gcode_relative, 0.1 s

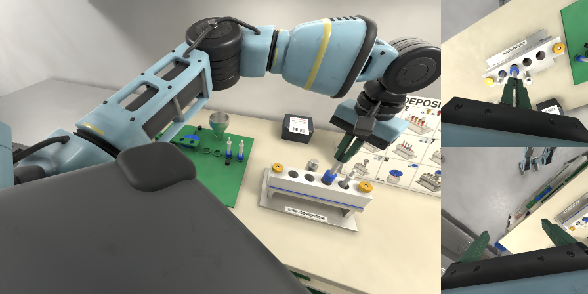R 349 -314 1305, 0 0 -100, 0 100 0, 110. L 535 89 1104, 1 0 -100, 15 99 0, 7. Base. Head 48 43. Camera 115 62 1409, 49 55 -68, 75 -67 0

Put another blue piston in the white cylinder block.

T2 G91 G1 X0.6 Y0.4 Z-4.0 A0.0 B0.0 C0.0 S0.0
